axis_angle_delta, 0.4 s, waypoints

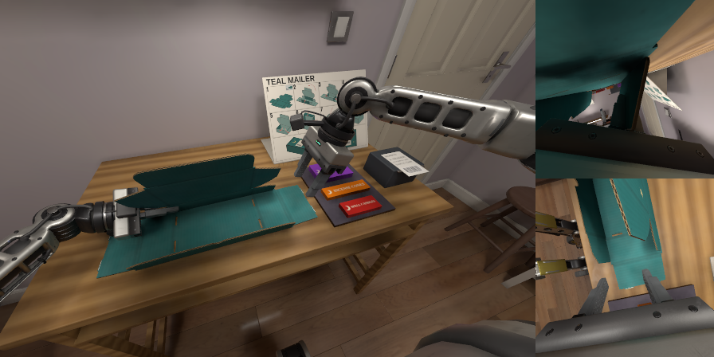R 418 -212 124, 4 33 -94, 100 0 4, 60. L 502 117 49, 18 -94 -30, 87 1 50, 3. Base. Head -17 41. Camera 120 -25 434, 72 -22 -66, -29 -96 0

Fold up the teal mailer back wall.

right position: 6.5 -1.6 -3.4; rotation: 0.88 -0.48 0.08 7.7
left position: 1.0 0.0 0.4; rotation: -0.01 1.00 -0.02 12.1; gripper: 0.1
base: 0.0 0.0 0.0
head: 0.1 0.0
